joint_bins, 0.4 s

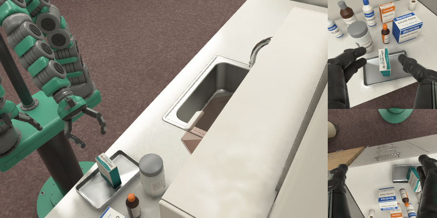R joints -3 -2 2 23 -4 31 -87, 414 -214 1161, 0 0 -100, 0 100 0, 126, tips 0 -75 146, 12 74 147, -12 74 147. L joints -35 -1 -15 32 -2 4 121, 558 -45 1121, 80 -9 -59, -22 -96 -15, 58, tips 0 38 145, 12 -37 146, -12 -37 146. Camera 1163 -344 1865, -48 51 -71, 76 65 -5

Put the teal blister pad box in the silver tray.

done
